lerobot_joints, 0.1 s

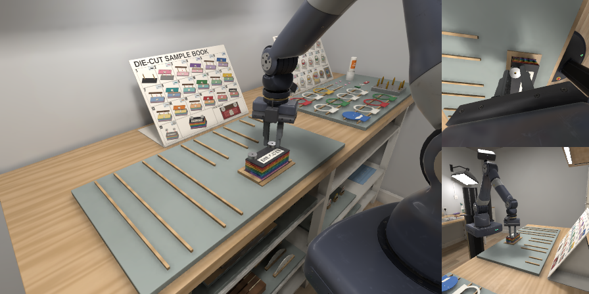R joints -5 38 96 0 45 50, 479 37 76, 0 0 -100, -71 -71 0, 22. Torso joints 499. Base. Camera -64 402 428, 81 -31 -50, -37 -93 -2
{"j1.pos": -4.9, "j2.pos": 38.5, "j3.pos": 96.3, "j4.pos": 0.1, "j5.pos": 45.3, "j6.pos": 49.7, "grip.pos": 20, "t1.pos": 498.6, "forward.pos": 0.0, "left.pos": 0.0, "turn_left.pos": 0.0}

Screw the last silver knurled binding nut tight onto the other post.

{"j1.pos": -4.9, "j2.pos": 38.5, "j3.pos": 96.7, "j4.pos": -0.4, "j5.pos": 44.5, "j6.pos": 76.2, "grip.pos": 11, "t1.pos": 498.5, "forward.pos": -0.1, "left.pos": 0.0, "turn_left.pos": 0.0}
